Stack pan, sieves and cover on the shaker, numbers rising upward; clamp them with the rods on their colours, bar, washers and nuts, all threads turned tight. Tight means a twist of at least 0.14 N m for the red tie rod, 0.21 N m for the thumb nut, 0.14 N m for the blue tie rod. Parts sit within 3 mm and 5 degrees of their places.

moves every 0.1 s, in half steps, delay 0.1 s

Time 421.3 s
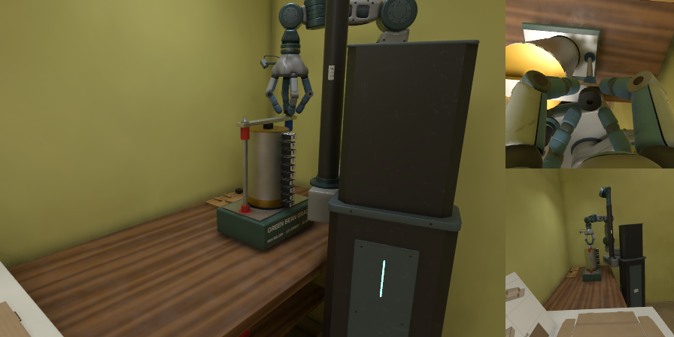C516 R526529527500600500599500513042t500469657i531500658m500530657r470500658e597463515

hold
R501474498t500498501i502500500m500502500r498500500
R501448498
R500432500
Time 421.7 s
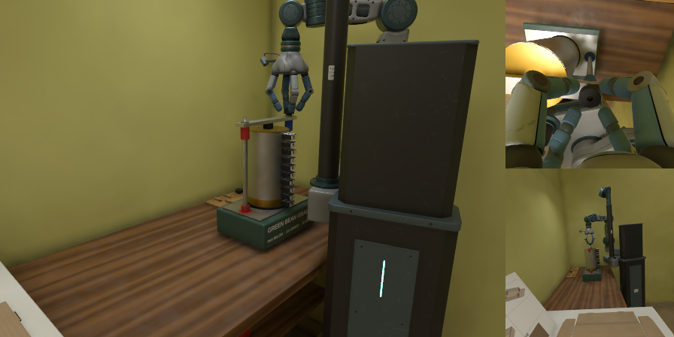C516 R526525526500600500599500513044t500468657i532500658m500531657r469500658e597463515

R498430503
R486456517
R474490538
R457526560
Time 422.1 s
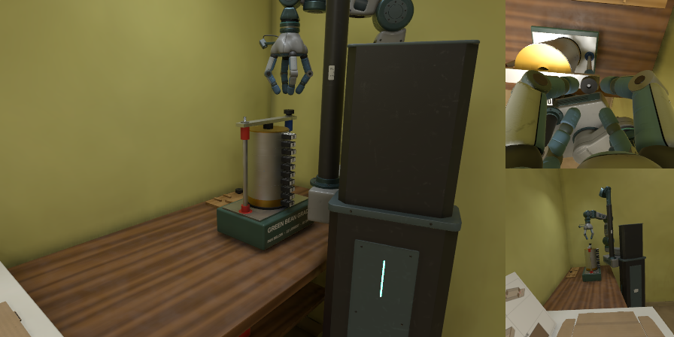C516 R524514529500600500599500513046t500467658i533500658m500532657r468500658e594463515

R446552577
R444572580
R449582576
R459580564501492503500
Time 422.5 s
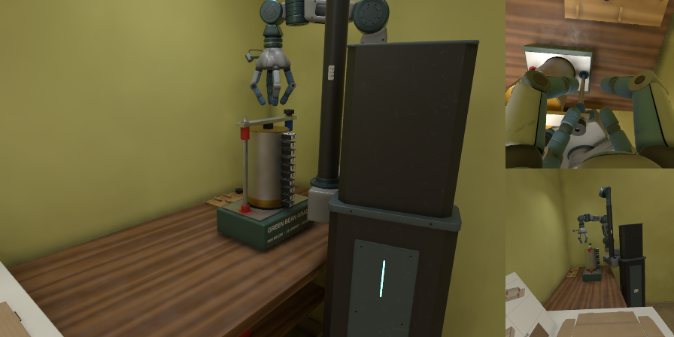C516 R513526545501600499599499513046t500467658i533500658m500532657r468500658e582464519

R465574551502480504500
R469572544502458501500
R471572541502436501500
R472574539501414503500
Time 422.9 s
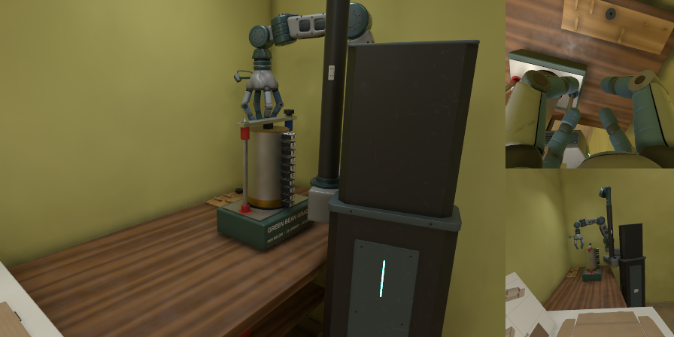C516 R505542556501600499594499535046t500467658i533500658m500532657r468500658e571467525

R475574539501400503500
R475576536502394501500
R476576534502394501500
R477576533501394503500e468540532
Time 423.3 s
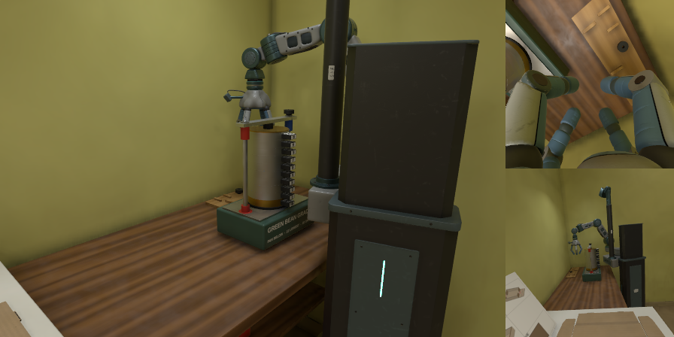C516 R499558564501600500546500589046t500467658i533500658m500532657r468500658e562473531

R477576535501394503500
R478576534502394501500
R475576532502394501500
R476576530500394500500
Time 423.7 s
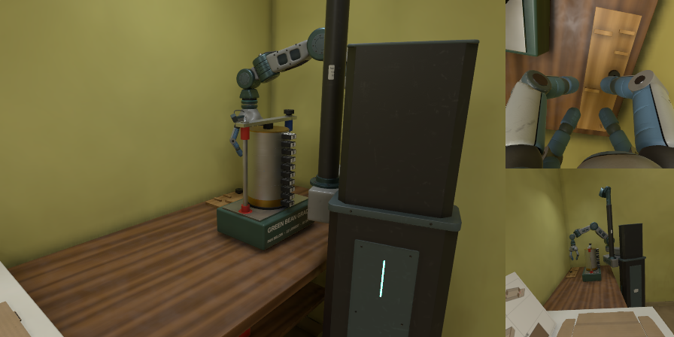C516 R494575571500600500469500595046t500467658i533500658m500532657r468500658e554482538

R480576532500394500500
R477576533501392503500
R477574535501394503500
R478566534502404501500
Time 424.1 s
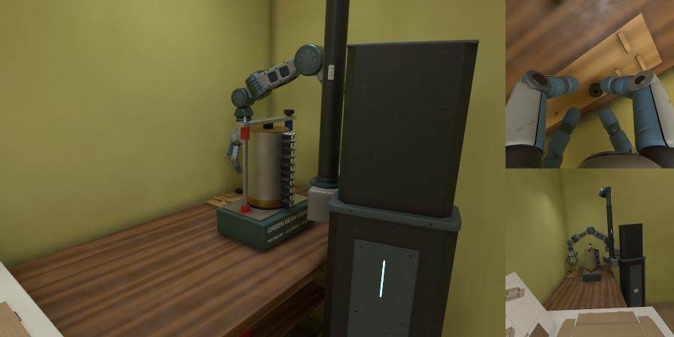C516 R489591578500600499410500544046t500467658i533500658m500532657r468500658e546493544

R479556529502418501500
R483542523502442501500
R488528516502464501500
R494512510502482501500
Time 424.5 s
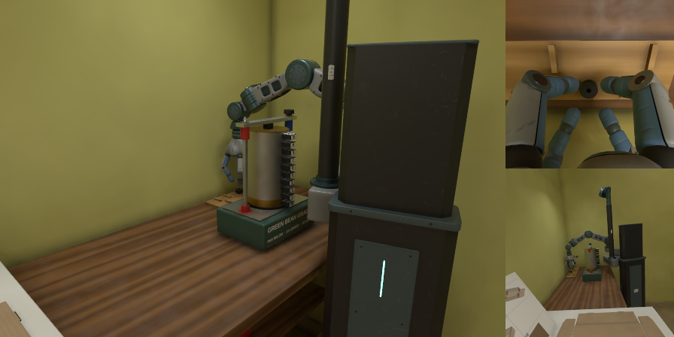C516 R485603584500600500400500492046t500467658i533500658m500532657r468500658e540504549

hold
hold
hold
R500526500
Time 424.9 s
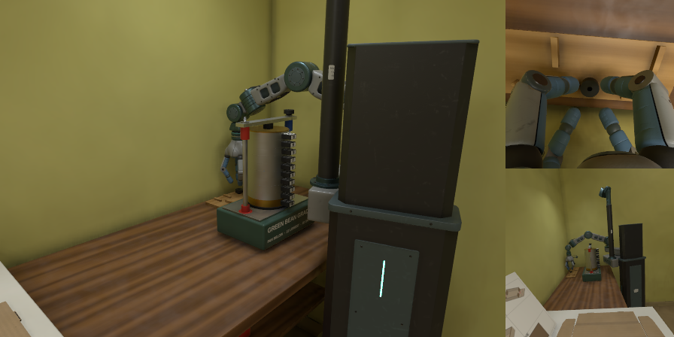C516 R485603585500600500401500487046t500467658i533500658m500532657r468500658e539505550

R500552500
R500552500e494536506
R500534500
R502516501
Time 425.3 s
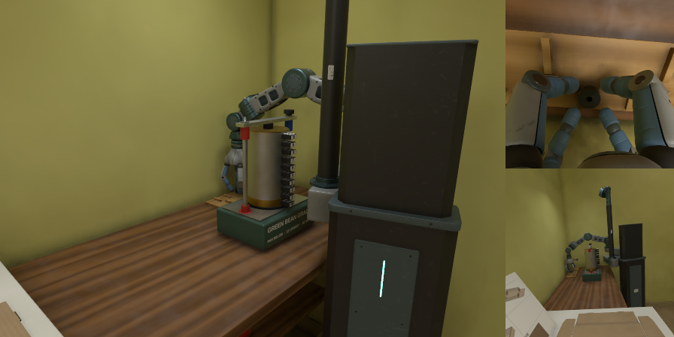C516 R485612585500600500401500487046t500467658i533500658m500532657r468500658e537511551

R498506499500500500500
hold
hold
Rt500506500i494500500m500495500r506500500
hold
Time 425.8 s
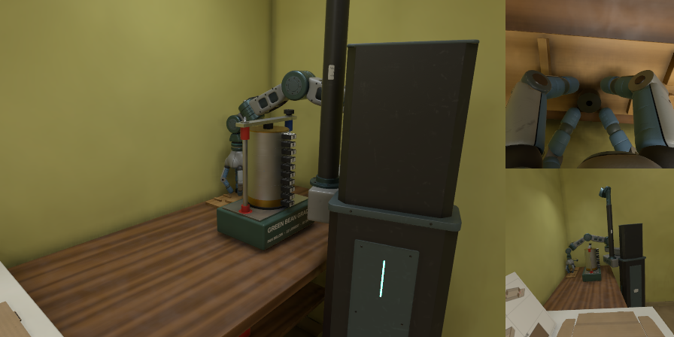C516 R485614585500600500401500487046t500467658i533500658m500532657r468500658e537512551

Rt500506500i494500500m500495500r506500500
Rt500506500i494500500m500495500r506500500
Rt500506500i494500500m500495500r506500500
Rt500506500i494500500m500495500r506500500
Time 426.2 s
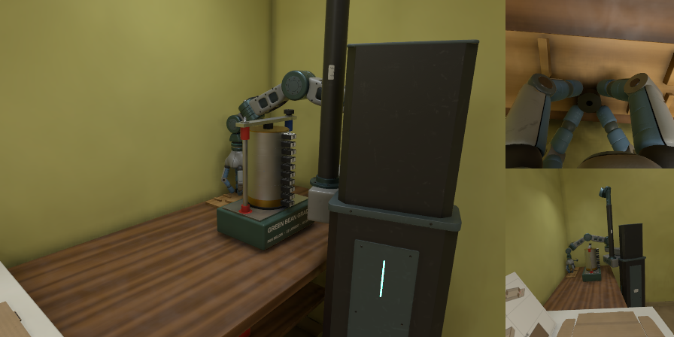C516 R485614585500600500401500487033t500475658i526500658m500527657r474500658e537512551

Rt500502500i499500500m500495500r501500500
Rt500507496i490500495m500491496r510500495
Rt500512493i481500490m500483491r519500490
Rt500517491i474500486m500476486r526500486
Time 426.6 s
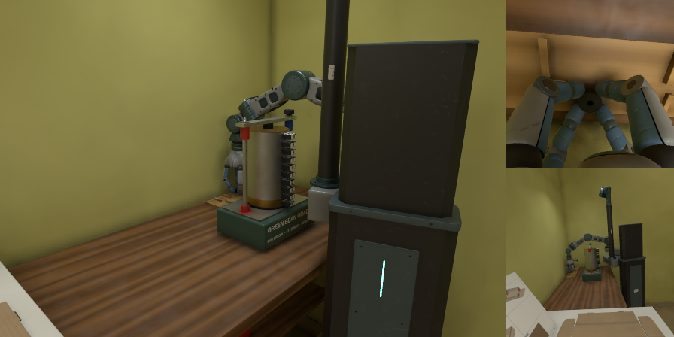C516 R485614585500600500401500487027t500478658i523500658m500524658r477500658e537512551

R500496500i476500487r524500487
R501476498500494500500
R502450494500486500500
R501422484500468500500
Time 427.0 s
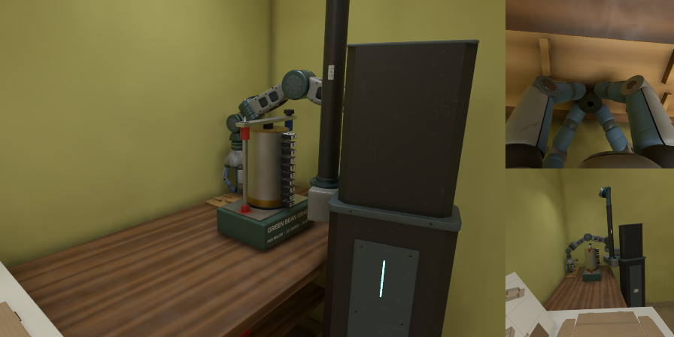C516 R485612585500600500401500486025t500479657i522500657m500523657r479500657e537511550

R503402473500450500500
R503394462500430500500
R505394451498416499500
R504398441499410497500
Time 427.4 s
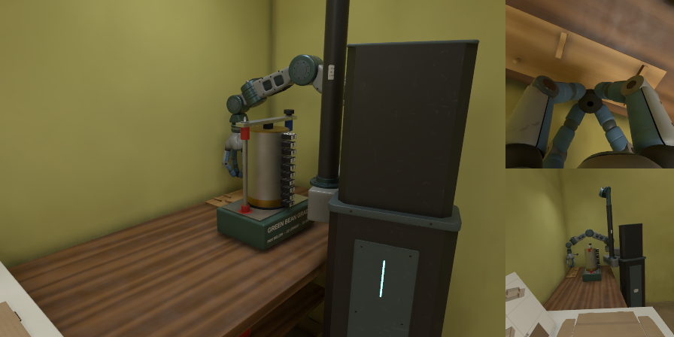C516 R485592580499600501412500452025t500479657i522500657m500523657r479500657e543499546

R505402437499410497500
R505406429498408499500
R506408428498408499500
R506410423501408498500
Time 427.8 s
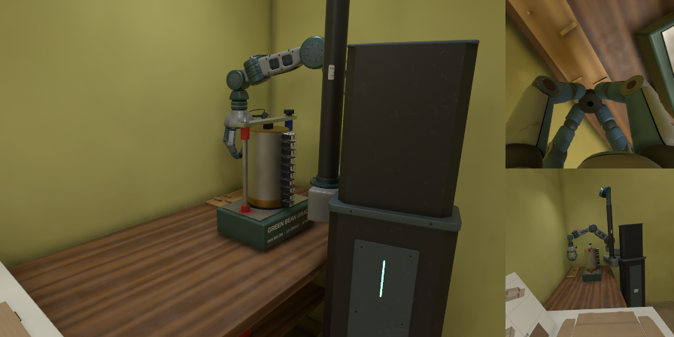C516 R486571566499600500462500408025t500479657i522500657m500523657r479500657e550486537

R506412421500408500500
R506416416498408499500
R506420416499408497500
R506424413499408497500
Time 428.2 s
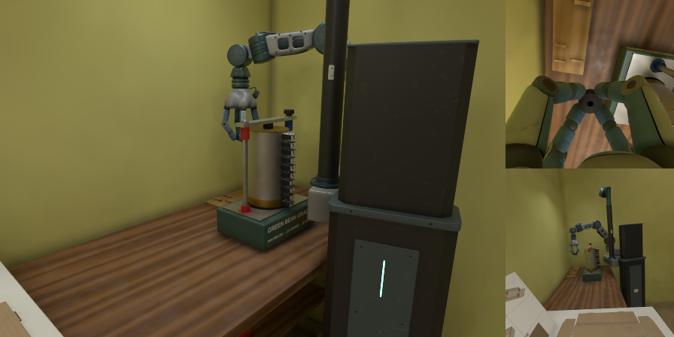C516 R488552549499600500529501404025t500479657i522500657m500523657r479500657e557477528

R506424409498410499500
R506426409498414499500
R507430407500422500500e508490472
R507434404500440500500e506492475
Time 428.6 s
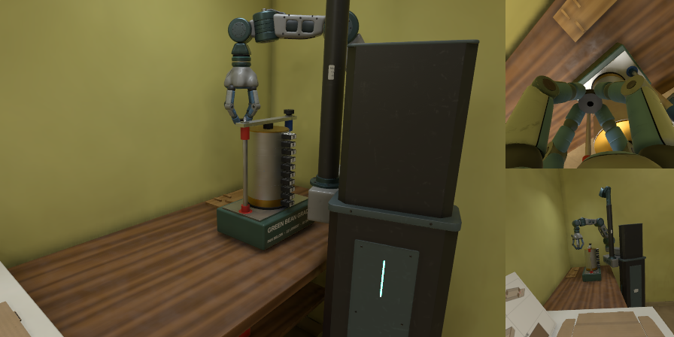C516 R489536530500600500582500443025t500479657i522500657m500523657r479500657e561472520

R508438403500458500500e502474475
R507446400501478498500e498456463
R506460394e502460449
R506480397e501480453
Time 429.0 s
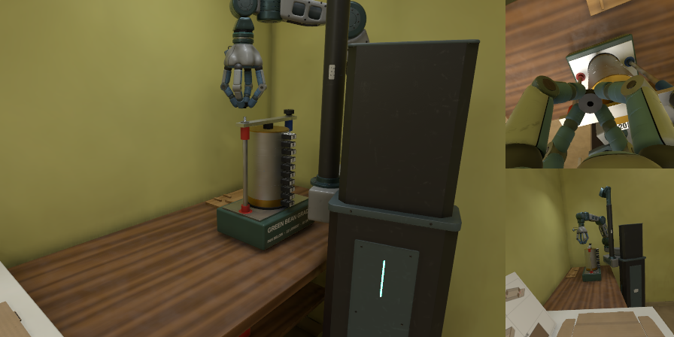C516 R491521509499600500597501474025t500479657i522500657m500523657r479500657e562467514

R509498411500500500500
R507518445
R501534472
R500528488t500514493r524500487
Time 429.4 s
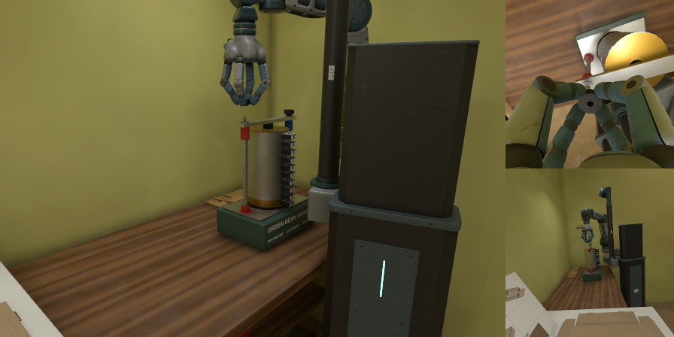C516 R492520491500600500597500475025t500479657i522500657m500523657r479500657e562464507

R500510496500500500500
R500500500
hold
hold
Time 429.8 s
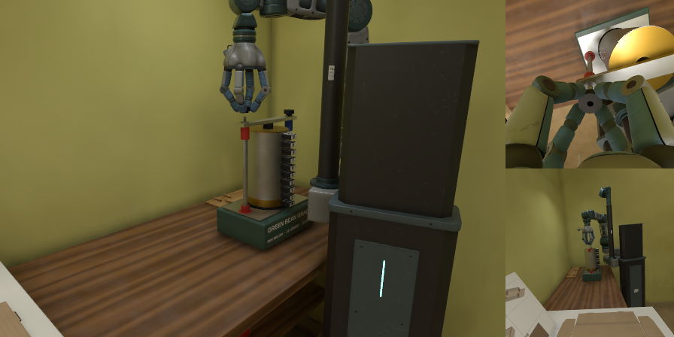C516 R492524489500600500597500474025t500479657i522500657m500523657r479500657e562464507

R500502500
R500504500
R500510500
R500516500
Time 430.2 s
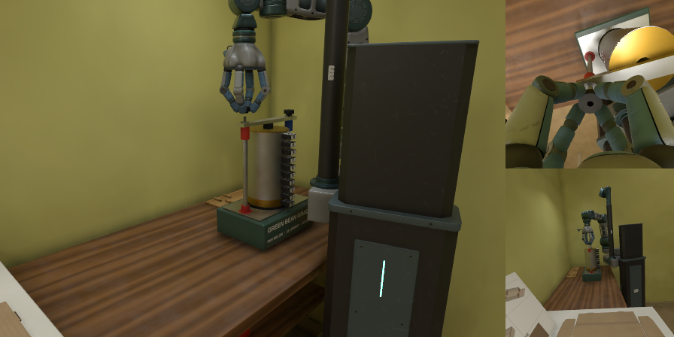C516 R492524490500600500597500474025t500479657i522500657m500523657r479500657e562464507

R500516500
R500510500
R500504500
hold
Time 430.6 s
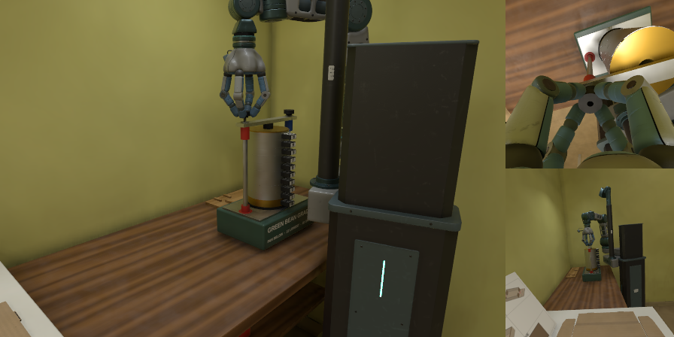C516 R492527490500600500597500474025t500479657i522500657m500523657r479500657e562464507

hold
R500504500500512500500
R500508500500526500500
R500506500500548500500
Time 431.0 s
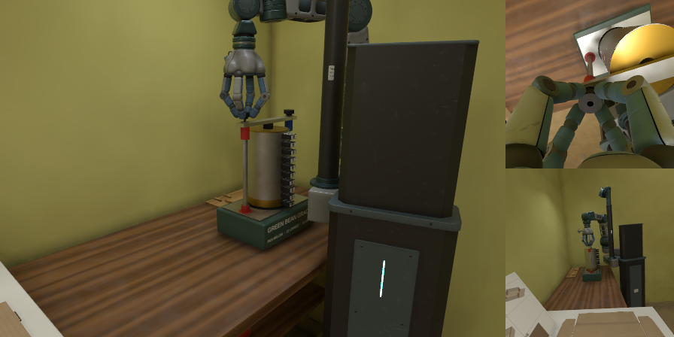C516 R492528490500600500595500468025t500479657i522500657m500523657r479500657e562464507

R501504498500570500500
R501502498500594500500
R501502498500610500500
R499502497500616500500
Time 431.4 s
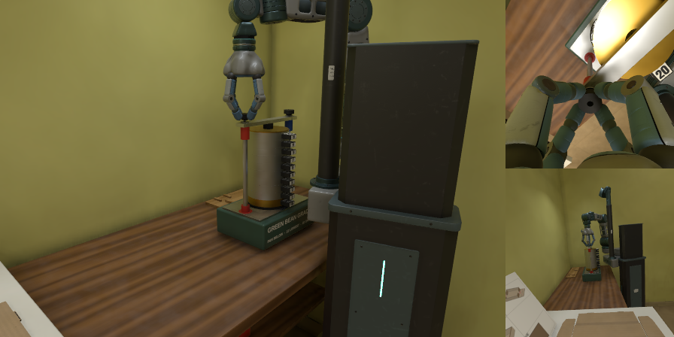C516 R492529490500600500562500421024t500479657i522500657m500522657r479500657e562464507

R499502497500618500500
R499502497500618500500
R499502497500618500500
R499500497500618500500
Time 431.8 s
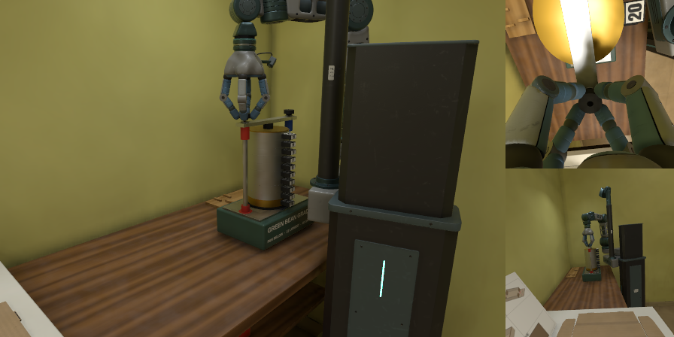C516 R492529490500600500479500402024t500479657i522500657m500522657r479500657e563464506

R498502499500616500500
R498502499500616500500
R498500499500618500500
R498502499500618500500
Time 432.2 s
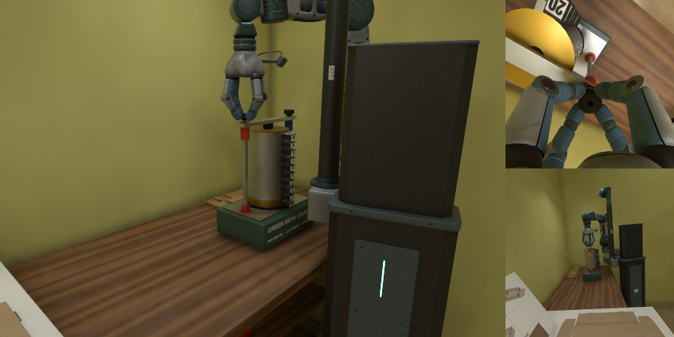C516 R492529490500600500412500453024t500479657i522500657m500522657r479500657e563464506

R498502499500618500500
R498502499499618502500
R498502499499618502500
R498500499500618500500
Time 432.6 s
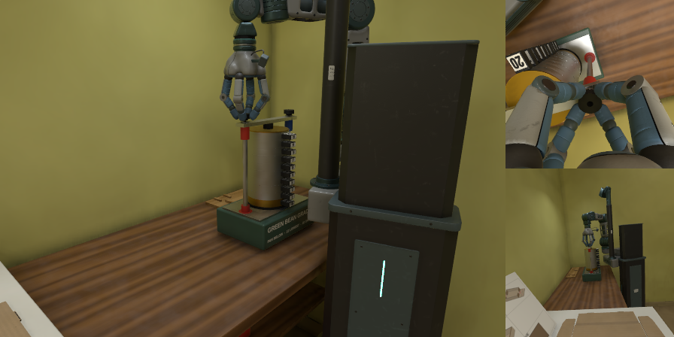C516 R492529490500600500408500538024t500479657i522500657m500522657r479500657e563463505

R498500499498618499500
R497502501500618500500
R498502499500618500500
R500500500500618500500
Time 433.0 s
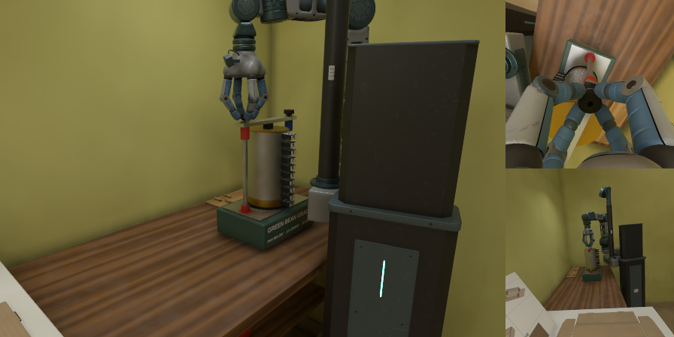C516 R492529489500600500471500596024t500479657i522500657m500522657r479500657e563463503

R499500502499618502500
R500502500500618500500
R500502500500618500500e503500481
R500502500500618500500
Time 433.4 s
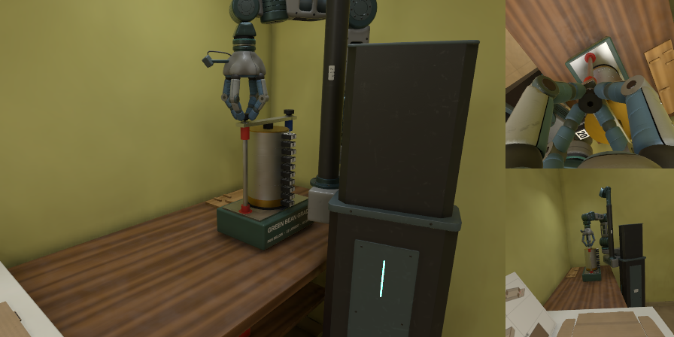C516 R492529490500600500555500584024t500479657i522500657m500522657r479500657e563463501

R500500500500610500500
R500500500500568500500
R500502500500524500500
R500500500500504500500
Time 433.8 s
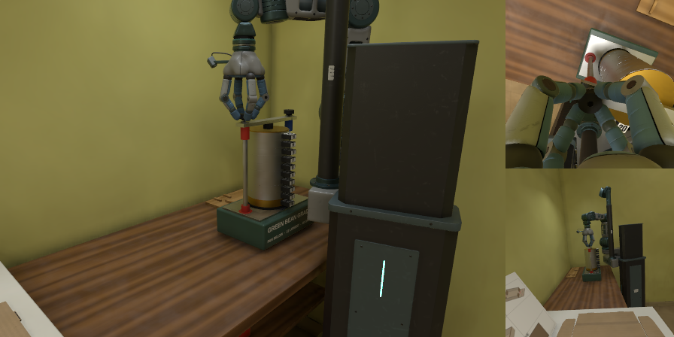C516 R492529490500600500594500535024t500479657i522500657m500522657r479500657e564463498

hold
hold
R500502500502494501500t500510495i482500490m500482491r519500490
R500502500502486501500t500504498i494500497m500494497r507500497
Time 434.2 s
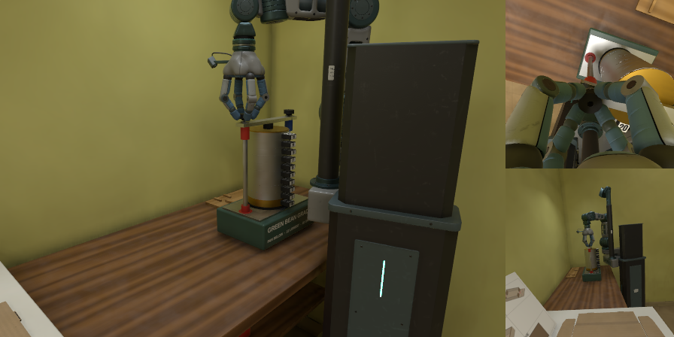C516 R492529490500600500594500535025t500479657i522500657m500522657r479500657e564463497

R500500500500460500500t500499500i501500500m500501500r499500500
R500500500500432500500t500497500i503500500m500503500r497500500
R502500501500410500500t500495500i505500500m500505500r495500500
R500500500500396500500
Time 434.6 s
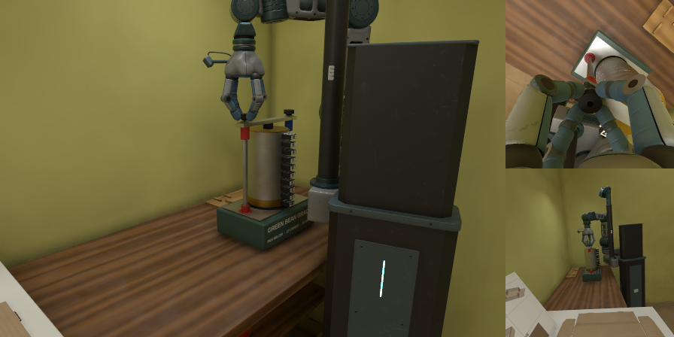C516 R492529490500600500575500566030t500476657i525500657m500525657r476500658e564463498

R500500500500390500500i502500500m500502500
R500500500500388500500t500498500i501500500r498500500
R502500501500388500500
R500498500500390500500i501500500
